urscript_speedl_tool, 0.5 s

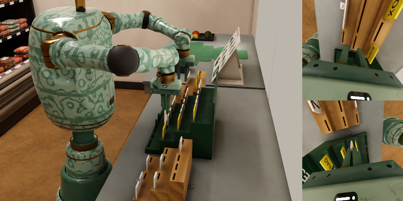R 48 579 1257, -1 100 -1, -98 0 20, 4. L 149 617 1716, 0 100 0, 98 0 -20, 24. Base. Camera 778, -1 39 92, 100 1 0

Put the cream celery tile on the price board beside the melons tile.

speedl(in_tool([-0.145, 0.011, 0.026, 0.00, 0.00, 0.00]), a=5) # right
rq_move(255) # right
speedl(in_tool([0.235, 0.010, 0.003, 0.00, 0.00, 0.00]), a=5) # left
rq_move(200) # left
set_base([0.000, 0.000, 0.000])
